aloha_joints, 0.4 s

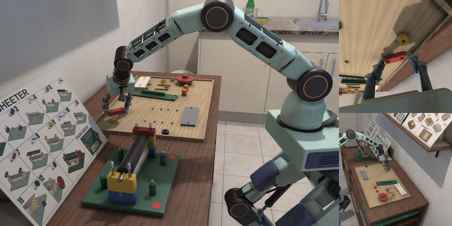R joints 7 50 -16 74 -19 39 65, 666 -300 39, 20 -46 -86, 92 38 0, 78. Torso joints 241. Base. Camera 550 827 548, -8 -90 -44, -100 10 -1
[0.124, 0.875, -0.271, 1.299, -0.326, 0.675, 1.141, 0.57, 0.241, 0.000, 0.000, 0.000]

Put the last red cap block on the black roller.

[0.126, 0.879, -0.269, 1.305, -0.328, 0.660, 1.136, 0.39, 0.241, 0.000, 0.000, 0.000]
